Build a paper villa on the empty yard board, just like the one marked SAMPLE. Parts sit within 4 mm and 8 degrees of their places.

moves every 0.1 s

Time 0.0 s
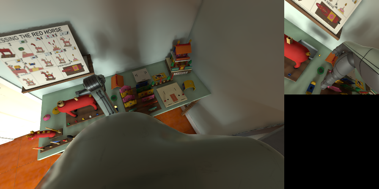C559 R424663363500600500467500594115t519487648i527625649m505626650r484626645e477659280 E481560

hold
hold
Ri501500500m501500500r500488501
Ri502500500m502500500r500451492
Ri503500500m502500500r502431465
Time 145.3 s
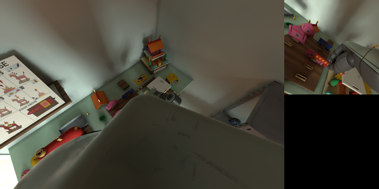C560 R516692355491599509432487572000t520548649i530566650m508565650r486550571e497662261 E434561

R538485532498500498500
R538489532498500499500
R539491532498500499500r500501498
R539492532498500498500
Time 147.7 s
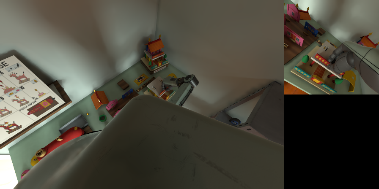C560 R548694381496600504428494569000t520548648i530566650m508565650r486552567e523645294 E434561

R500501500
hold
hold
Rt501511496i499494498m499494497
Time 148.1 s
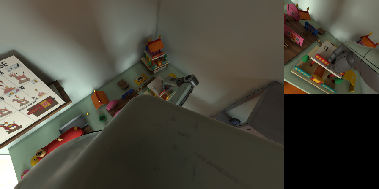C560 R548694381496600504428494569000t520548648i530566650m508565650r486552567e523645294 E434561

R500499500t500504499i500498499m500498499
Rt500499500i500501500m500501500
hold
Ri500501500m500501500
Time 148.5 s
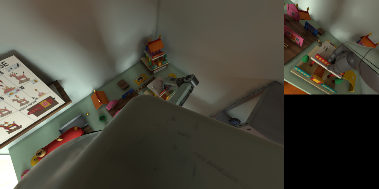C560 R548694381496600504428494569002t520546649i530567650m508566650r486552567e524645294 E434561

Rt500499500i500501500m500501500
Rt500497500i500503500m500503500
Rt500493500i500506500m500506500r500499503
Rt500495500i500504500r500499506
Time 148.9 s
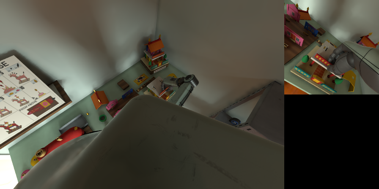C560 R548694381496600504428494569012t520541649i530572650m508571650r486551569e524645294 E434561

Rr500499506
R500498499r500499507
R499488499r500499506
R494478497m500500499r500498505
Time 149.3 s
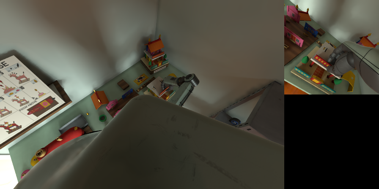C560 R548690381496600504428494569014t520540649i530573650m508573650r486549578e523645294 E434561

R479479490
R462486482
R454492478
R452496477
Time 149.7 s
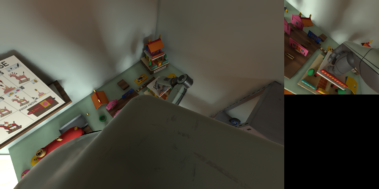C560 R532684373496600504428494569014t520540649i530573650m508573649r486548579e515652286 E434561

R452499477500501501500
R453500477
R452501477
R452501477499501501500
